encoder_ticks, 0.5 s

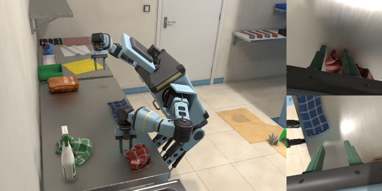R joints 138 57 -68 104 123 -100 -27, 443 -236 1129, 3 41 -91, 100 -6 0, 45. L joints 135 75 -98 121 -96 101 -51, 427 419 919, 3 24 -97, -100 8 -1, 38. Torso joints 350. Base. Camera 737 1601 1887, -28 -84 -46, -95 30 3
3613,2697,1274,3236,3446,909,1741,45,3582,2907,931,3425,960,3201,1472,38,350,0,0,2048

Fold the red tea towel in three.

3613,2697,1274,3236,3446,909,1741,45,3582,2907,931,3426,959,3201,1472,28,350,0,0,2048
